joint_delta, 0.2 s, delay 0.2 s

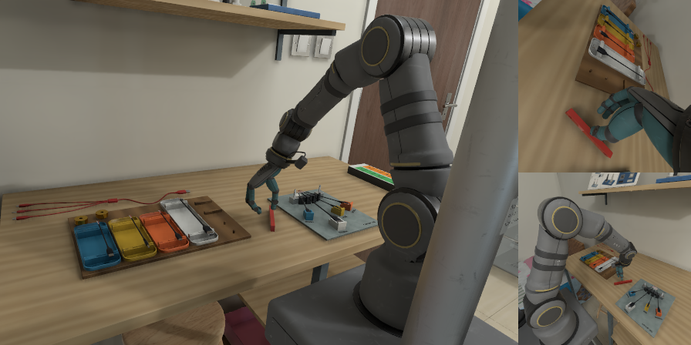R joints 3 19 -5 113 31 43 -89, 447 3 42, -12 -25 -96, 48 83 -27, 23, tips 13 22 105, 20 57 105, 6 57 105. Torso joints 473. Base. Camera -179 476 409, 77 -54 -33, -55 -83 9

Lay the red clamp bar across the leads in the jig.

R633503544538706551252501t500499500i500500500m500500500 B500500500
